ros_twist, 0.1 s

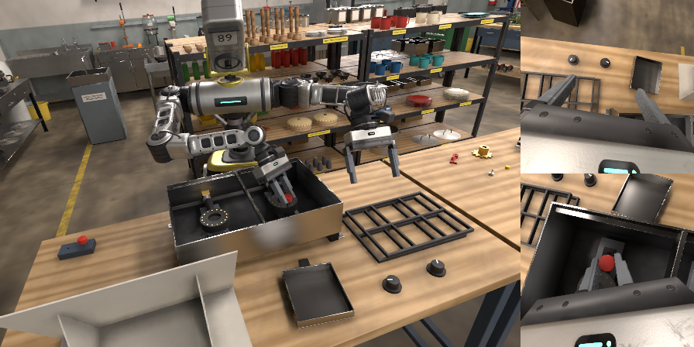R 454 171 151, 40 41 -82, 72 -70 1, 26. L 530 394 256, 57 10 -82, 17 -98 0, 107. Base. Camera 1240 114 689, -87 -2 -50, 1 100 -6

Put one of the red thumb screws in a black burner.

right_twist: {linear: {x: 0.001, y: -0.002, z: -0.017}, angular: {x: 0.02, y: 0.03, z: 0.06}}
right_gripper: {position: 0.000}
left_twist: {linear: {x: 0.000, y: 0.000, z: 0.000}, angular: {x: 0.00, y: 0.00, z: 0.00}}
left_gripper: {position: 0.107}
cmd_vel: {linear: {x: 0.000, y: 0.000}, angular: {z: 0.00}}
